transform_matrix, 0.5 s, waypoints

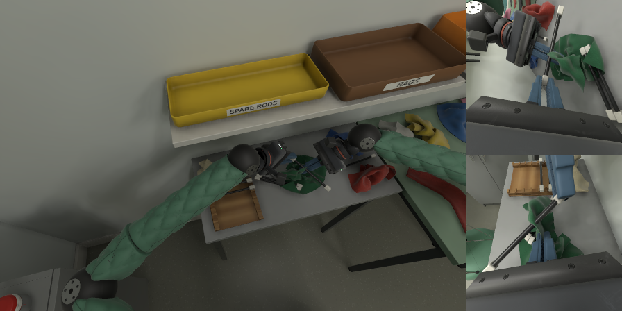R 720 -89 65, 0 75 -66, 98 14 15, 2. L 746 -38 124, 19 -82 -54, -11 53 -84, 11. Base. Camera 417 211 748, 52 -9 -85, -21 -98 -3
right matrix: -0.208 0.978 -0.003 0.720 0.648 0.140 0.749 -0.089 0.733 0.154 -0.663 0.065; gripper: 0.002
left matrix: -0.977 -0.105 0.185 0.746 -0.213 0.528 -0.822 -0.038 -0.011 -0.842 -0.539 0.124; gripper: 0.011
base: 0.000 0.000 0.000

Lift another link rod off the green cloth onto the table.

right matrix: -0.206 0.979 -0.002 0.726 0.652 0.138 0.745 -0.106 0.730 0.152 -0.667 0.084
left matrix: -0.978 -0.112 0.175 0.745 -0.208 0.521 -0.828 -0.037 0.001 -0.846 -0.533 0.124; gripper: 0.005
